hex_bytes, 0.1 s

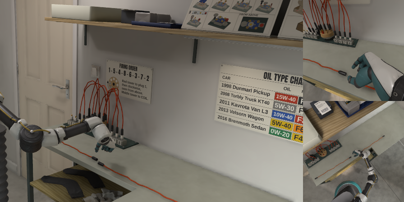R -228 709 1664, -44 81 39, 65 -1 76, 15, tips 15 26 124, 15 68 125, 6 43 74, -10 40 66, -22 39 59. Base. Camera 1595, 2 25 97, 100 -6 0

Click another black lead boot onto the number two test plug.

7C37BF7D5800800800D83800800800800800800800800800800800800800800800800800800
